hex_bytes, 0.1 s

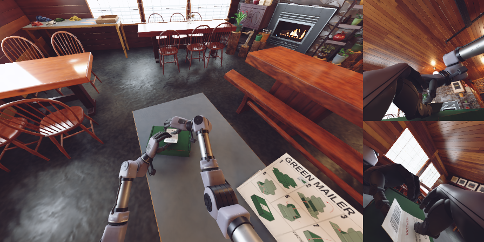R -74 601 429, -52 84 18, -80 -55 26, 31, tips 16 24 125, 23 70 125, 5 70 125, -13 71 122, -33 71 109. L -68 588 360, 79 20 58, 6 92 -39, 35, tips 11 -17 125, 22 -67 125, 5 -67 125, -13 -67 121, -33 -68 109. Base. Head 1 50. Camera 1511, 0 77 64, 100 0 0

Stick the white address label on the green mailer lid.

80080080080080080081C7FD8007F48008008008008008008008008008008008008138057F9800800800CF98027E27FF800800800800800800800800800800800800800800800800800
